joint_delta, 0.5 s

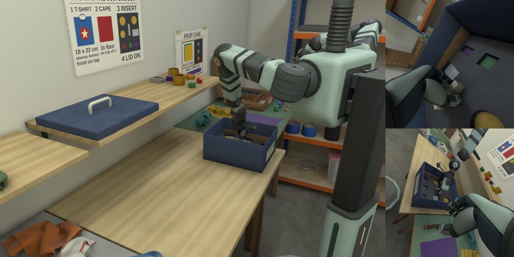R joints 160 64 10 118 32 -33 -108, 400 -280 282, 0 0 -100, 31 95 0, 35, tips 12 15 104, 17 63 106, 3 63 105, -11 64 102. L joints 103 -1 26 99 -3 15 -66, 442 -18 69, 6 9 -99, -39 92 6, 19, tips 13 -17 104, 13 -61 105, 5 -36 63, -8 -34 56. Torso joints 839. Base. Camera -429 994 693, 72 -58 -39, -63 -78 0

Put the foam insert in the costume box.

Rt500500500i500500500m500500500r500500500 L500500500500500500500489t500492500i500507500m500500500r500500500 B500500500
